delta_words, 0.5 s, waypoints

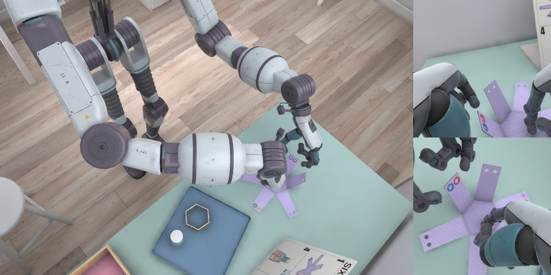R 233 1075 440, -40 82 40, 72 55 -41, 0, tips 44 96 117, 40 136 150, 7 50 80. L 367 1055 490, -24 93 -28, -78 -1 63, 36, tips 23 -19 140, 23 -97 141, 9 -54 93. Base. Camera 1932, 5 88 47, 100 -6 0

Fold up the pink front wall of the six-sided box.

R left 1 down 6 away 1 tipaway 1 tipleft 2t500501500i501504499m500500500 L left 4 down 15 near 6 tipaway 0 close 1t500498497i500502498m500500500 B500500500
